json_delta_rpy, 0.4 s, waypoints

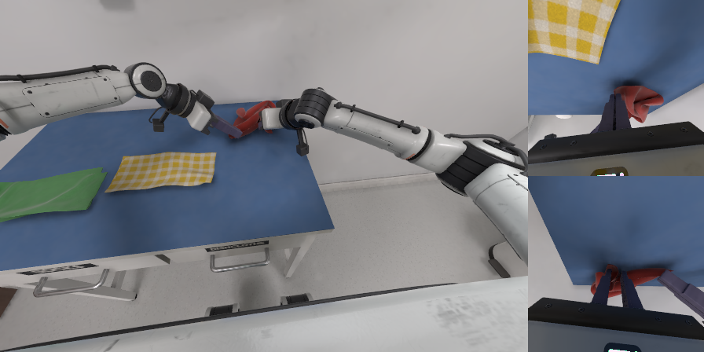R 647 -76 782, 71 27 -65, -22 96 16, 22. L 606 22 794, 27 -61 -75, 91 40 0, 2. Base. Head -7 52. Camera 145 -9 1149, 62 -7 -78, -12 -99 0

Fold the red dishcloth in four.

{"right": {"position": {"x": 0.0, "y": -0.1, "z": 0.0}, "grip": 0.13}, "left": {"grip": 0.03}, "base": {"forward": -0.1, "left": 0.0, "turn_left": 0.0}, "head": {"pan": 0.1, "tilt": 0.0}}
